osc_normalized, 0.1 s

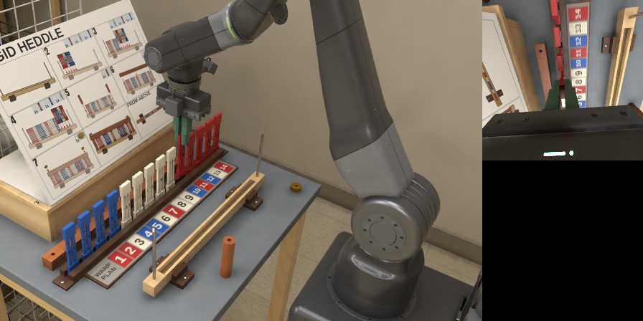R 555 -92 138, 0 0 -100, -100 0 0, 7. Base. Camera -11 744 801, 36 -73 -58, -86 -50 9

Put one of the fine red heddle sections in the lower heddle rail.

[-0.054, 0.015, 0.038, 0.000, 0.000, 0.000, 0.99, 0.000, 0.000, 0.000]
